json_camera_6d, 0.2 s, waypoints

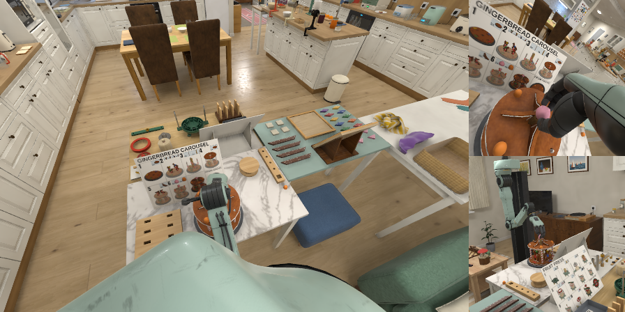R -82 170 780, 0 64 77, -3 -77 64, 29, tips 20 33 148, 31 81 149, 8 80 149, -14 51 67. Base. Head 54 50. Camera 939, 0 -64 -77
{"arm": {"position": [-0.082, 0.170, 0.780], "rotation": [-1.000, 0.020, -0.017, -0.027, -0.767, 0.641], "gripper": 0.029, "thumb": [0.020, 0.033, 0.148], "index": [0.031, 0.081, 0.149], "middle": [0.008, 0.080, 0.149], "ring": [-0.014, 0.051, 0.067]}, "base": [0.000, 0.000, 0.000], "head": [0.938, 0.873]}

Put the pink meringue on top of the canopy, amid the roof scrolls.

{"arm": {"position": [-0.082, 0.169, 0.780], "rotation": [-1.000, 0.013, -0.012, -0.018, -0.767, 0.642], "gripper": 0.030, "thumb": [0.020, 0.032, 0.148], "index": [0.031, 0.082, 0.149], "middle": [0.008, 0.081, 0.149], "ring": [-0.014, 0.051, 0.067]}, "base": [0.000, 0.000, 0.000], "head": [0.938, 0.873]}
